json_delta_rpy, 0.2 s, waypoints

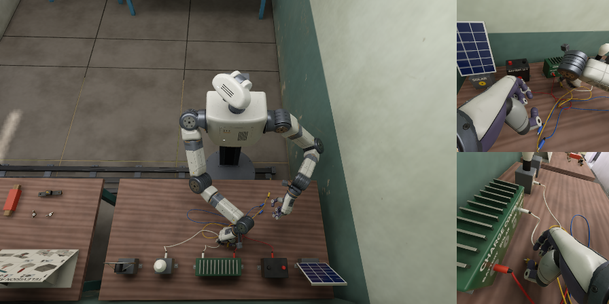R 626 -38 30, 42 9 -90, -12 -98 -15, 12, tips 17 28 106, 17 67 108, 6 44 74, -10 40 66, -22 38 59. L 463 195 178, 2 -62 -78, -100 -4 0, 11, tips 17 -29 106, 18 -65 108, 6 -43 74, -10 -40 66, -22 -39 60. Base. Camera 735 -82 1518, -41 4 -91, 1 100 4

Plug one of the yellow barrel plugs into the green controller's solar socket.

{"right": {"position": {"x": -14.6, "y": 12.4, "z": 0.1}, "rotation": {"roll": -6.2, "pitch": -1.5, "yaw": -4.4}, "thumb": {"thumb_x": 0.0, "thumb_y": -0.1, "thumb_z": 0.0}, "index": {"index_x": -0.1, "index_y": -0.4, "index_z": -0.1}, "middle": {"middle_x": -0.3, "middle_y": -0.4, "middle_z": -0.2}, "ring": {"ring_x": 0.0, "ring_y": 0.0, "ring_z": 0.1}, "little": {"little_x": 0.5, "little_y": -0.2, "little_z": -0.4}}, "left": {"position": {"x": 0.1, "y": 0.3, "z": 0.4}, "rotation": {"roll": -0.2, "pitch": -0.1, "yaw": -0.1}, "thumb": {"thumb_x": 0.0, "thumb_y": 0.7, "thumb_z": 0.0}, "index": {"index_x": -0.3, "index_y": -0.1, "index_z": -0.4}, "middle": {"middle_x": 0.0, "middle_y": -0.1, "middle_z": -0.4}, "ring": {"ring_x": -0.3, "ring_y": -0.1, "ring_z": 0.2}, "little": {"little_x": 0.7, "little_y": 0.0, "little_z": -0.2}}}
